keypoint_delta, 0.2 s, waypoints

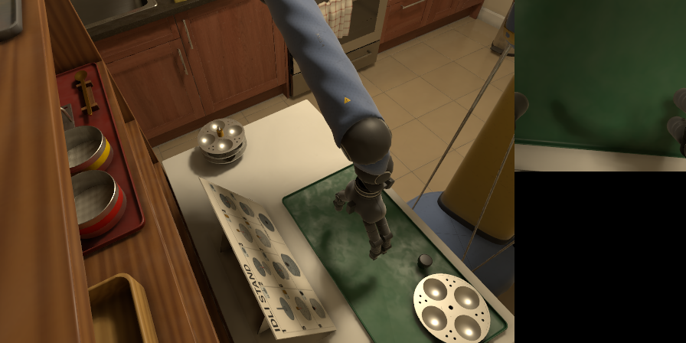R 179 814 417, 1 100 -1, 49 -1 -87, 138, tips 0 -81 176, 15 80 178, -15 80 178. Camera 912, -9 79 61, 99 11 0

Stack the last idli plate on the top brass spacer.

R542508460492501489508500510t500500500i500500499m500500500
